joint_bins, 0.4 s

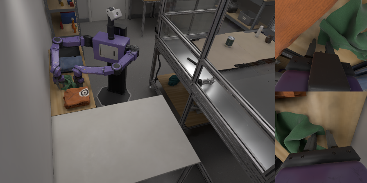R joints 103 53 67 87 74 94 -36, 551 -301 14, -4 4 -100, 63 -78 -6, 34. L joints 82 -10 96 60 -64 -109 84, 488 -149 14, -2 -5 -100, -36 -93 6, 35. Torso joints 615. Base. Camera 1665 659 1329, -70 -15 -70, -28 96 7

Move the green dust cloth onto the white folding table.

128 129 128 131 128 128 130 54 128 126 127 126 128 128 128 49 128 128 128 128
